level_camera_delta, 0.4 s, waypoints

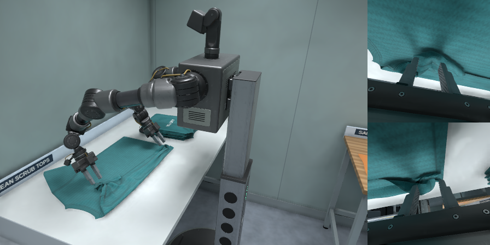R -111 753 1480, 63 74 -25, 37 0 93, 40. L -389 750 1073, 52 83 -20, 37 0 93, 40. Base. Camera 1598, 1 39 92, 100 -3 0

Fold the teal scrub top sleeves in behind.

R405421538521501552500 L424423530518500544500 B500500500
